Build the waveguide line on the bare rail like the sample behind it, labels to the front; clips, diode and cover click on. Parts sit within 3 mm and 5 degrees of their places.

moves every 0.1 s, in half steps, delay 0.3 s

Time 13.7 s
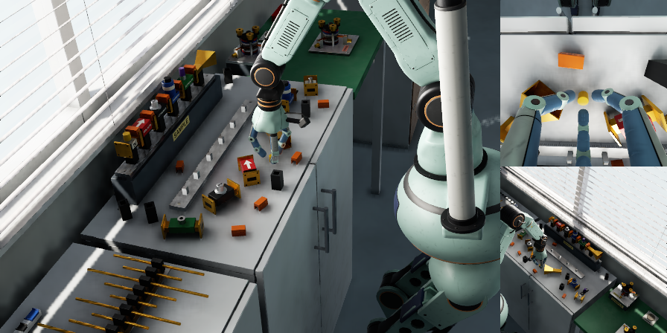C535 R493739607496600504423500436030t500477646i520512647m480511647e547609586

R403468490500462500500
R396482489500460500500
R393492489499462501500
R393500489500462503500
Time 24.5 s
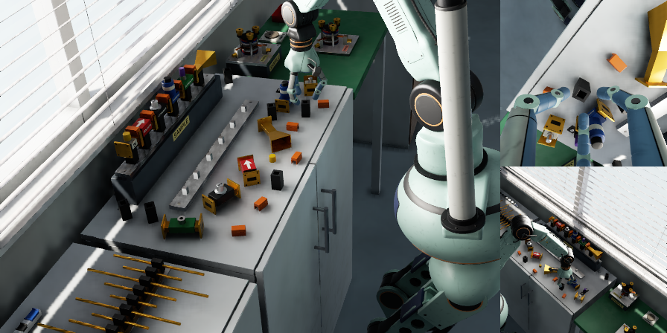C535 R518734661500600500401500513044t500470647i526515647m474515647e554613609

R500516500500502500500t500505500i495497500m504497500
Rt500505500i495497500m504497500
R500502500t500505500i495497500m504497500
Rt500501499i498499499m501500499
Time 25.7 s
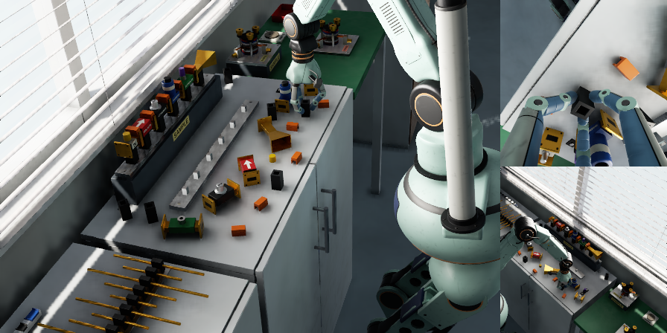C535 R519740661500600500401500514023t500481646i517509646m482509646e553615611

R452448460
R432460449499506499500
R420474438499510499500
R413484434500510500500
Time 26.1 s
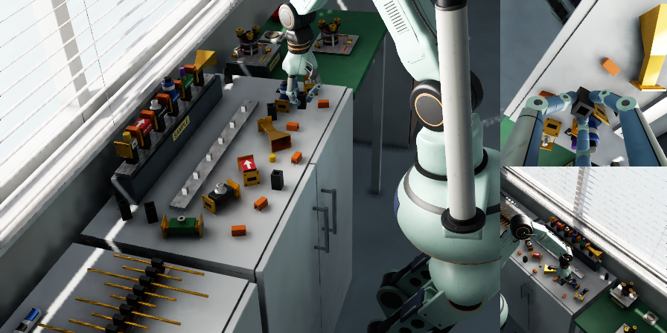C535 R513729656500600500401500515023t500481646i516509646m482509646e554611604

R411490432500508500500
R414494433499508501500
R416496434499510501500
R414498433499510501500
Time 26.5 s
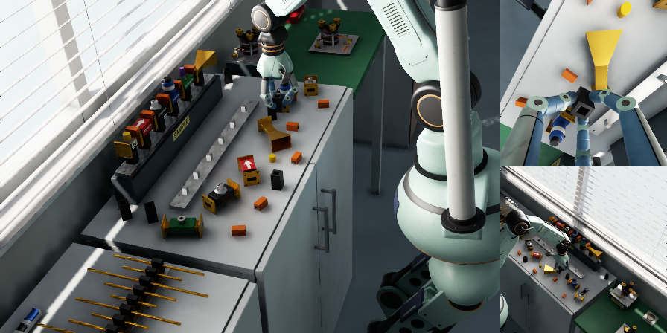C535 R495725641501600500402501522023t500481646i516509646m482509646e549611598

R413502431499508501500
R414502433500508500500
R416504434500510500500
R417506435499508501500i486495493m515495493
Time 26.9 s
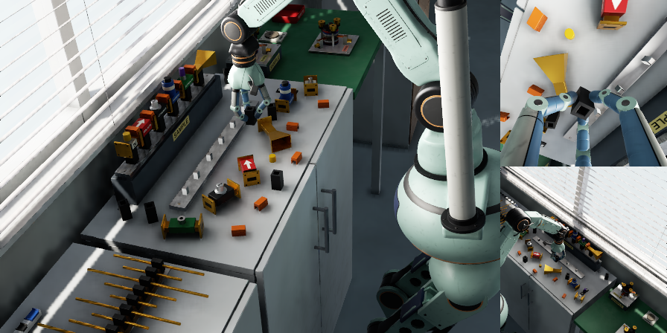C535 R476725626501600500404501529023t500481646i516509646m482509646e540615594

R424510440500506503500
R445516456
R465520472499502501500
R483514488
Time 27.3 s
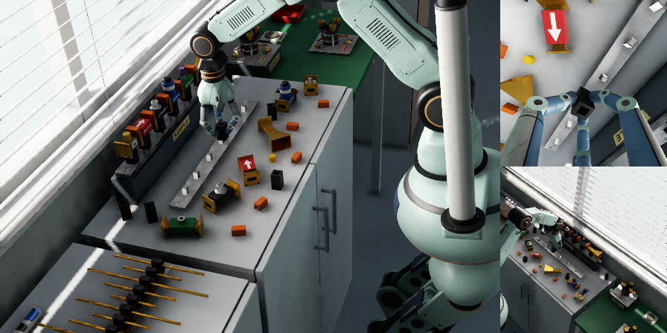C535 R457726612501600500406500535023t500481645i517509646m482510646e530622590

hold
hold
hold
R497504503501498501500
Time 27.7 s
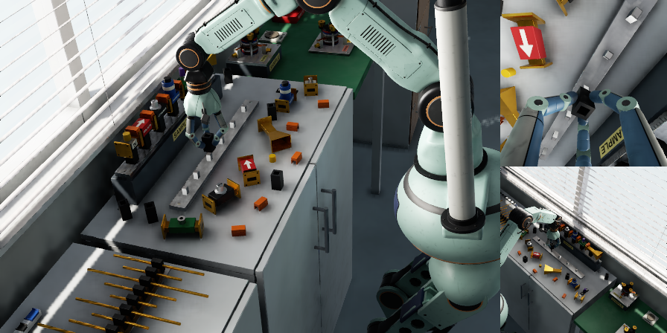C535 R453729608500600500407500536023t500481645i517509646m482510646e526626589

R496510504501496504500
R496514504
R497512503
R500512500
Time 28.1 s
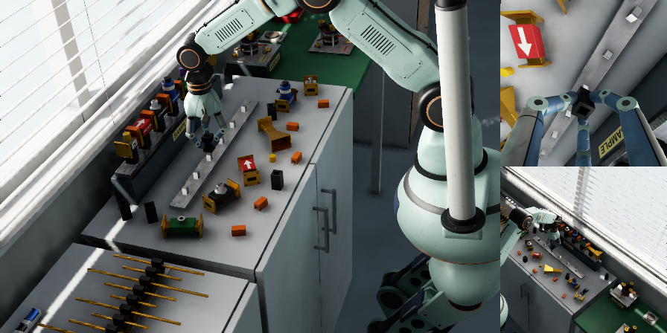C535 R452730609499600500406499534023t500481645i517509646m482510646e526626589

R500514500
R500516500t500507497i485495493m515495493
R500518500
R500520500
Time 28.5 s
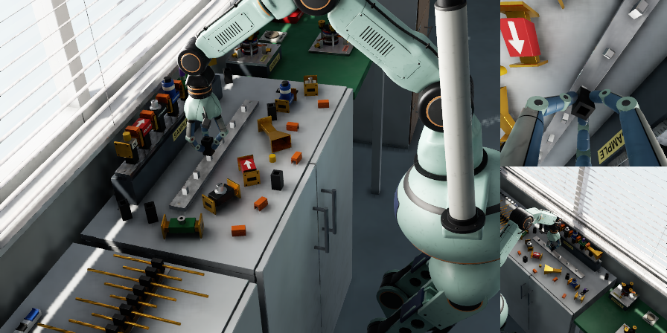C535 R452733609498600500406498534023t500481645i517509646m482510646e525627589

R500520500
hold
hold
hold
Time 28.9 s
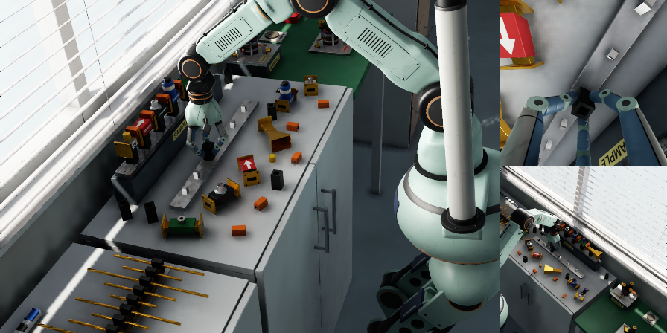C535 R452737609498600500406498534023t500481645i517509646m482510646e523629590

R500502500t500505498i488496495m512497495
Rt500502500i496499499m504499499
Rt500499500i501501500m499500500
Rt500497500i503502500m497501500
Rt500495500i504502500m496502500
Rt500488500i511506500m491506500
Rt500490501i509505500m493505500
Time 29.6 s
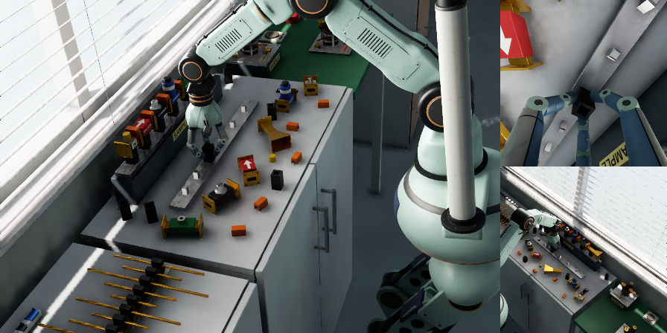C535 R452737609498600500406498534026t500480646i518510647m480510646e523629590

Ri506504500
hold
Rt500499500
hold
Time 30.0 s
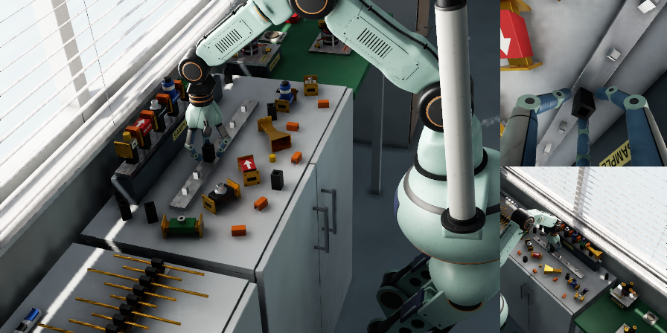C535 R452738609498600500406498534046t500469646i527515647m473515646e523629590

hold
R500496500
R501476499
R502452496500498500500
R508442476501492501500
R511444451503484503500
R503456425504470507500
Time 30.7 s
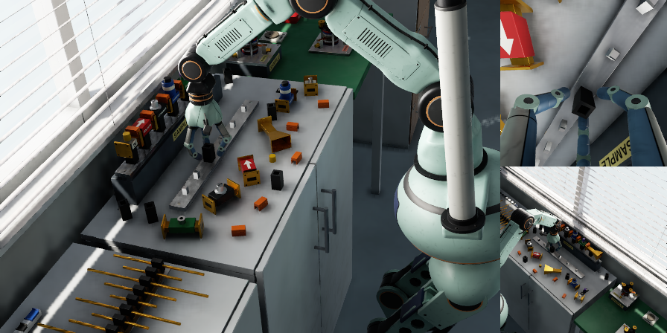C535 R452734609498600500406498534047t500468646i527516647m472516646e525626589

R491468406507458510500
R474480400510454510500
R457490405510452510500
R439496412511452512500
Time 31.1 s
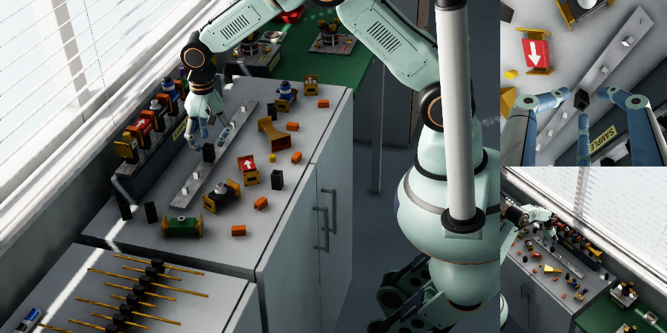C535 R453723596494600502402493517047t500468646i527516647m472516646e532618581

R427502423511454512500
R418506434511460509500
R411508441510468507500
R405510449504480504500
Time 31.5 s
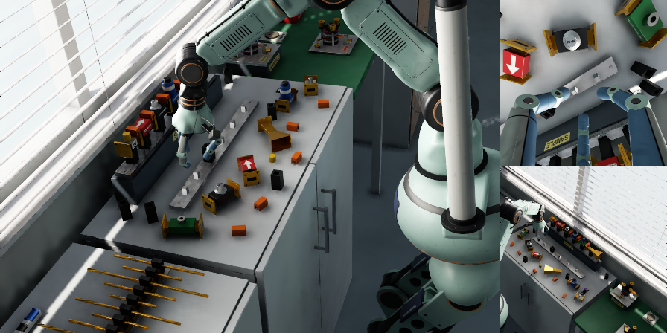C535 R442721576484598507403485480047t500468646i527516647m472516646e528621573

R404514459
R403524468
R407532475500500503500
R431538485
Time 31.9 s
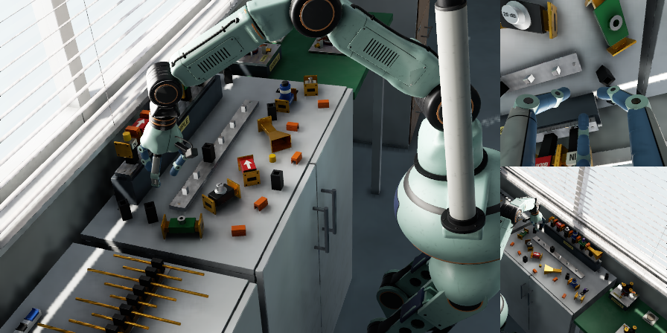C535 R422722564479597509410484460047t500468646i527516647m472516646e515637566

R461538493
R482522498
hold
hold
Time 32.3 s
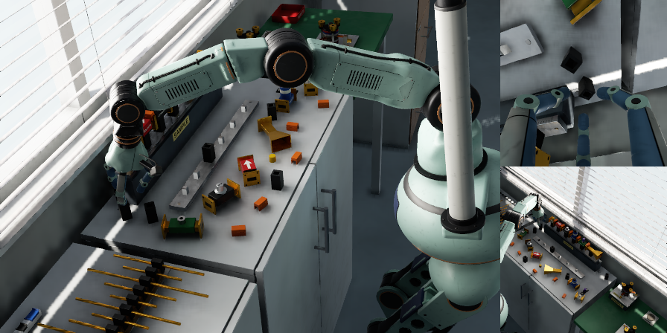C535 R405730559479597509410484460047t500468646i527516647m472516646e503660563

hold
R497514503t500505500i496498500m503498500
R494528505
R496532504500502500500i496498500m503498500
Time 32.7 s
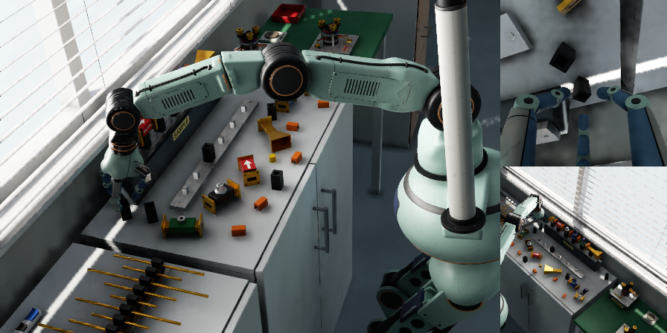C535 R403731559478597509410483460047t500468646i527516647m472516646e503661563

R499532501t500504500i496497500m503498500
R500524500t500504500i496497500m503498500
R500516500t500504500i496497500m503498500
R500508500t500504500i495498500m504498500
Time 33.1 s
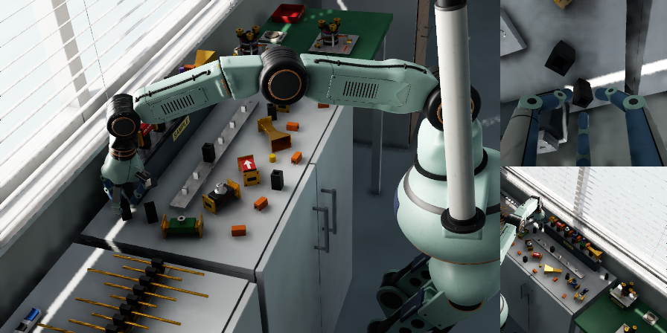C535 R403737559478597509410483461039t500473646i524514647m475514646e502665563

Rt500504500i495498500
Rt500504500i495498500m504498500
Rt500505500i495497500
Rt500502499i496497498m504498499
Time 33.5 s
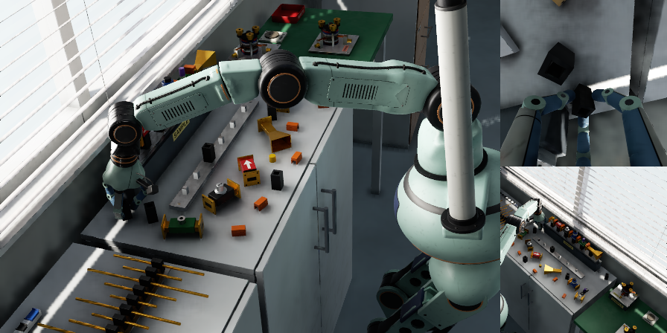C535 R402740559478597509410483461030t500478646i519511647m479512646e502666563

Rt500506497i491495495m509495496
Rt500509495i487492492m514492493
R500496500
R501474501i487494493m513494494
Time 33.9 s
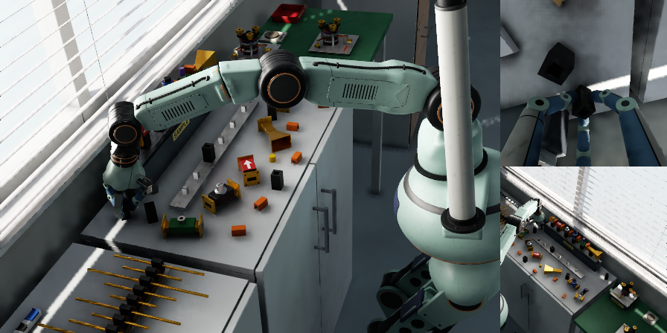C535 R403740559478597509410483461026t500480647i517510647m479511647e502666563

R506450500500504500500
R528434501499520499500m512496495
R552428503500534497500
R576442511500544497500
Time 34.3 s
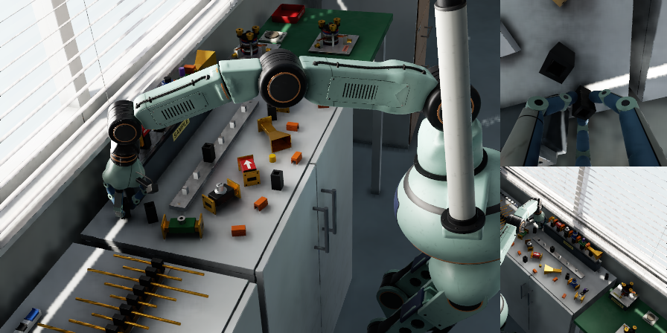C535 R403736560478597509409483461023t500482645i516509646m481509645e502663563

R593462517500552497500
R601478528500554497500
R598490537501554499500
R584504548501550499500
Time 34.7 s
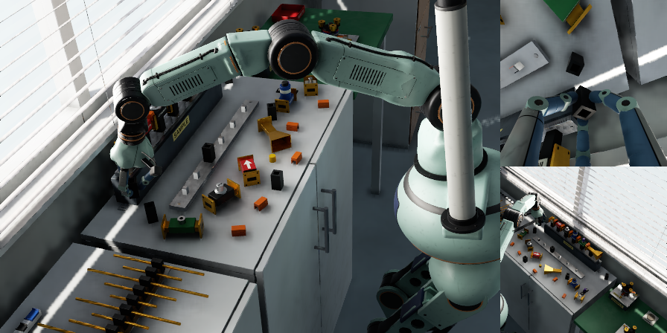C535 R416723561482597514402484488023t500482645i516509646m481509645e513640564

R561518553501540499500
R533532541501526499500
R512538522501512499500m513496495
R503526509
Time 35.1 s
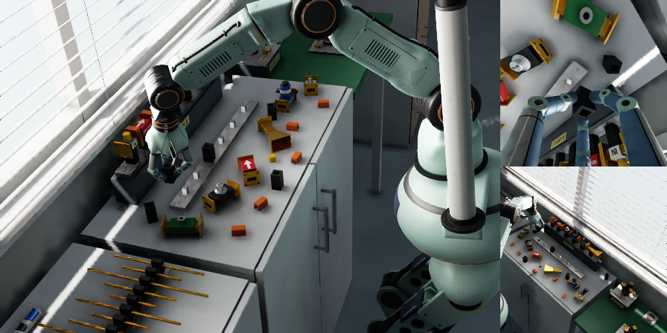C535 R436722570488597520405483525023t500482645i516509646m481509645e522627568

R500510503500502500500
hold
hold
R499504499496494501500
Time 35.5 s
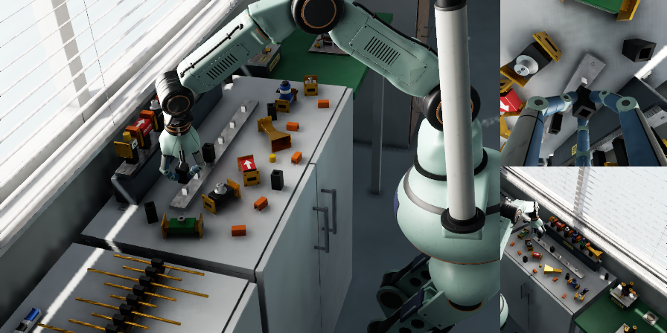C535 R439728575490597522407483533023t500482645i516509646m481510646e521628569

R499512499489490503500
R500514500
R501514501496496501500i486495493m513497494
R500514500
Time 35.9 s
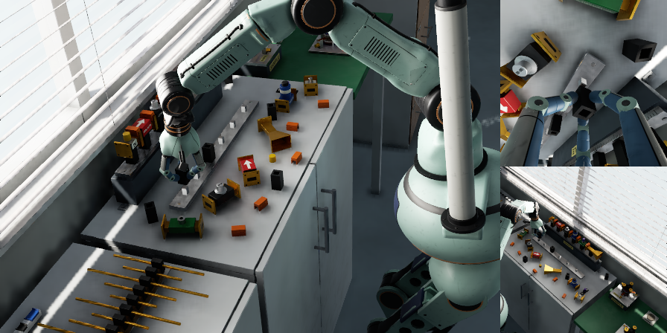C535 R438729574489598519407484532023t500482645i517509646m481510646e521628570

R500514500
R501516499
R501518499
R500520500
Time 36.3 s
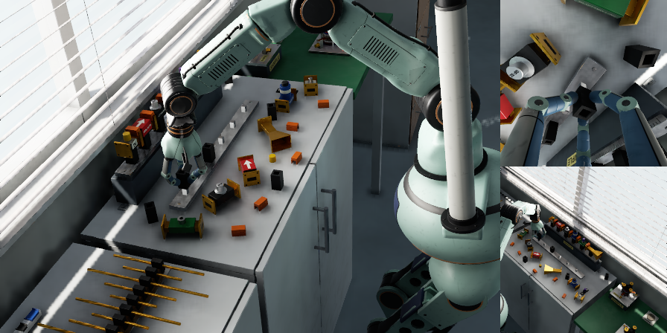C535 R438733575488598515406484530023t500482645i517509646m482510645e521629570

R500518500
R500512500
hold
hold
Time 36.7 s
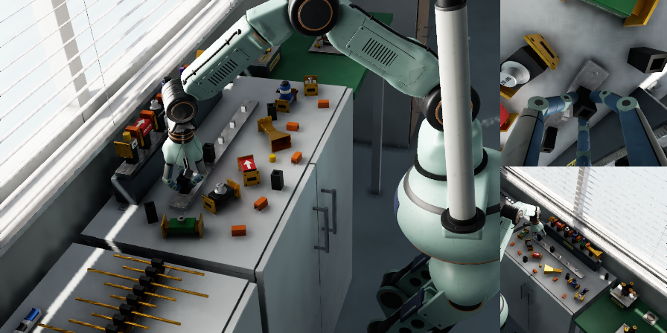C535 R438737574488598515406484530023t500482645i517510646m482510645e519630570

Rt500503499i492497497m507498498
Rt500499500i499500500m501500500
Rt500498500i502501500m498501500
Rt500496500i503502500m497502500
Rt500489500i510506500m491506500
Rt500489501i511507500m490506501
Rt500491501i508505500m494504501
